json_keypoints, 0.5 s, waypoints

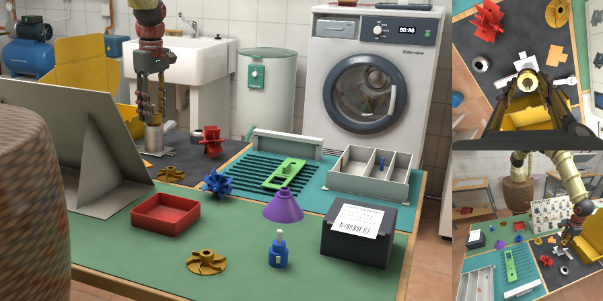R 811 -35 118, 1 0 -100, -88 48 -1, 47. Base. Camera -450 -507 491, 92 19 -34, 21 -98 2
{"arm": {"points": [809.2, -35.6, 238.2, 840.6, -51.4, 118.6, 781.2, -19.4, 117.8]}, "base": [0.0, 0.0, 0.000]}

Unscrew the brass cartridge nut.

{"arm": {"points": [807.9, -34.9, 237.3, 844.6, -54.3, 118.2, 776.3, -17.4, 116.4]}, "base": [-0.1, 0.1, 0.000]}
